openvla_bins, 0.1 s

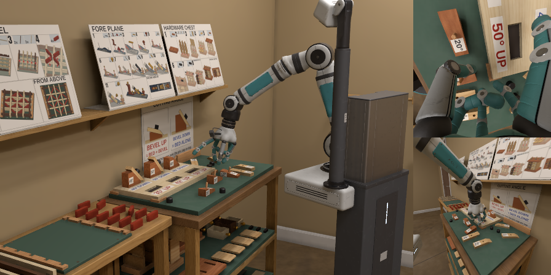R 54 98 2199, -23 96 16, 7 -15 99, 45, tips 0 -30 147, 110 -35 131, 18 25 146, -18 25 146, 20 6 93. Base. Camera 1473, 0 -98 -22

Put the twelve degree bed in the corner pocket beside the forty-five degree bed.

133 128 126 131 143 126 74 128 128 128 128 128 128 128 128 128 128 128 128 128 128 128 128 128 128
